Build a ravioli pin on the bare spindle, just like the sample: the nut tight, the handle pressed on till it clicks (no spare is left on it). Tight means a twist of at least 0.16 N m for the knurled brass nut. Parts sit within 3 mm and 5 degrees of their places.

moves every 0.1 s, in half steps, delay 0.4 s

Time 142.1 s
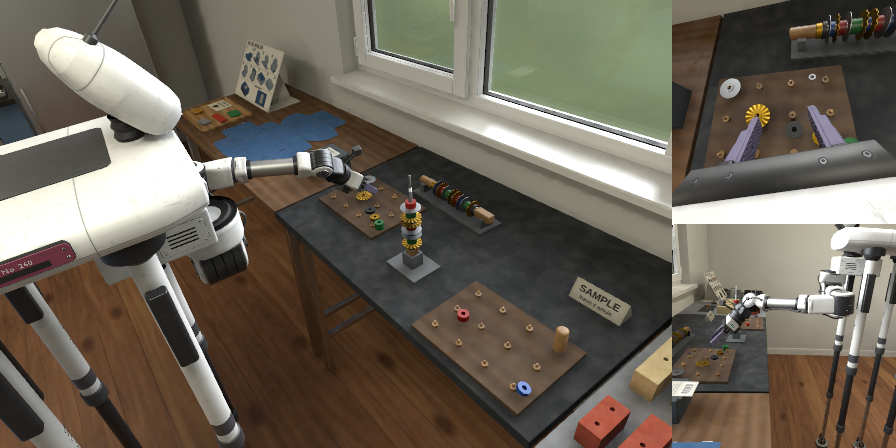C535 R507701576553571546567499425064e388651527

hold
hold
hold
R498500500
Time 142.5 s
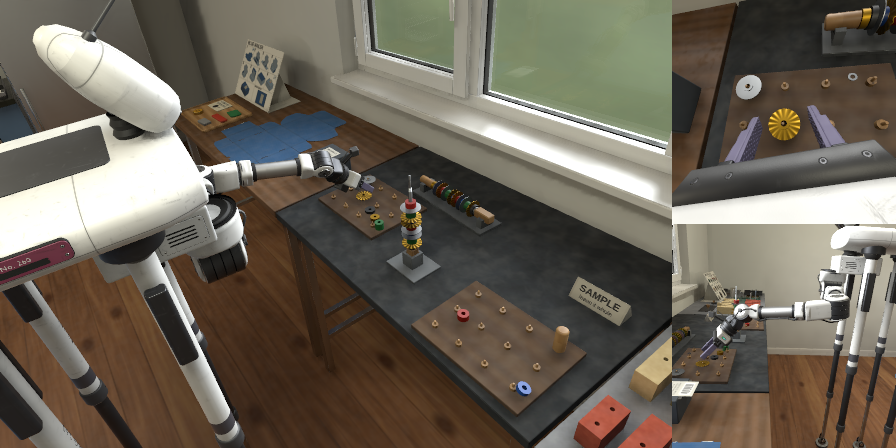C535 R504710591551571549570500428064e391654529

hold
R501510502
R505528505
R505542505
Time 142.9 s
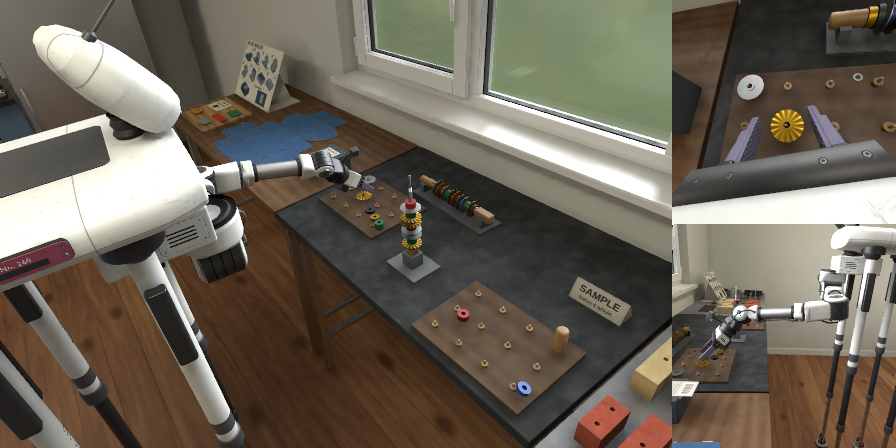C535 R505710591550571549570500428064e392655529

R501544502
R500532500
hold
hold
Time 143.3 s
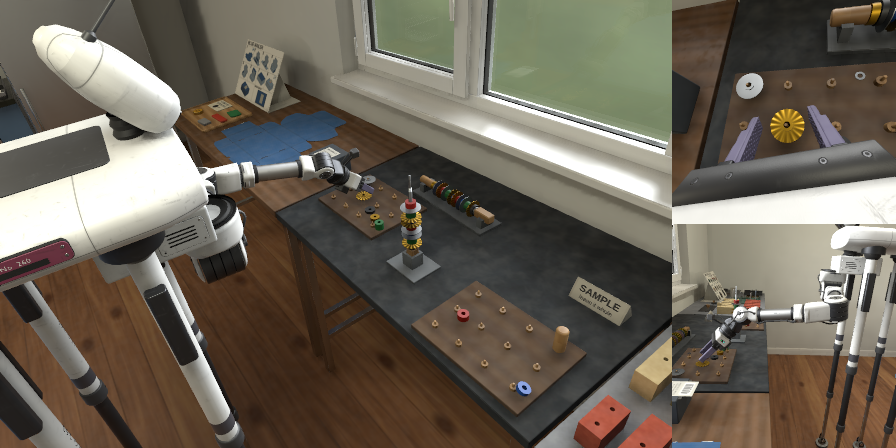C535 R505712592550571549570500429064e392656529

hold
R500500500500500500484
hold
hold
